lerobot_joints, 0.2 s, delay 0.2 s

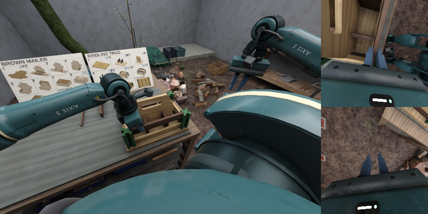R joints 85 125 -67 112 -79 107 -121, 164 -565 233, -1 1 -100, 94 35 -1, 20. L joints 90 -8 -90 87 -87 79 -16, 339 -174 131, -7 -20 -98, -94 33 0, 11. Torso joints 416. Base. Head -43 43. Camera 91 -56 489, 54 -49 -68, -68 -74 0
{"right_j1.pos": 85.3, "right_j2.pos": 125.0, "right_j3.pos": -67.2, "right_j4.pos": 112.0, "right_j5.pos": -79.4, "right_j6.pos": 107.2, "right_j7.pos": -121.1, "right_grip.pos": 18, "left_j1.pos": 90.1, "left_j2.pos": -7.7, "left_j3.pos": -89.6, "left_j4.pos": 86.5, "left_j5.pos": -86.9, "left_j6.pos": 78.8, "left_j7.pos": -15.7, "left_grip.pos": 10, "t1.pos": 416.2, "forward.pos": 0.0, "left.pos": 0.0, "turn_left.pos": 0.0, "pan.pos": -42.5, "tilt.pos": 43.0}

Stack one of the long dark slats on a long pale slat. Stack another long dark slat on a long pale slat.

{"right_j1.pos": 85.3, "right_j2.pos": 125.0, "right_j3.pos": -67.2, "right_j4.pos": 112.0, "right_j5.pos": -79.4, "right_j6.pos": 107.2, "right_j7.pos": -121.1, "right_grip.pos": 18, "left_j1.pos": 86.8, "left_j2.pos": -7.7, "left_j3.pos": -92.9, "left_j4.pos": 86.2, "left_j5.pos": -89.9, "left_j6.pos": 75.7, "left_j7.pos": -16.0, "left_grip.pos": 0, "t1.pos": 416.3, "forward.pos": 0.0, "left.pos": 0.2, "turn_left.pos": 0.0, "pan.pos": -42.5, "tilt.pos": 43.0}
